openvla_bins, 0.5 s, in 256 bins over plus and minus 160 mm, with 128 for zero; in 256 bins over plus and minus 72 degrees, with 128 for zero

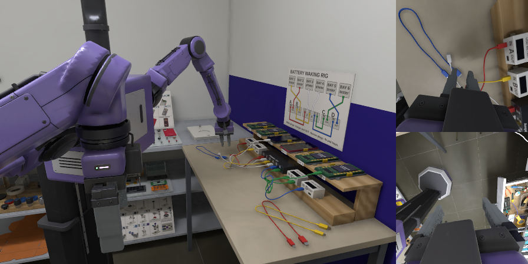R -126 132 390, 1 95 30, 21 29 -93, 94. L 150 61 1377, 15 81 56, 98 -3 -20, 25. Base. Camera 556, -1 -95 -30

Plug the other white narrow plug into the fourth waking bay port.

128 128 128 128 128 128 255 112 110 139 139 96 124 67 128 128 128
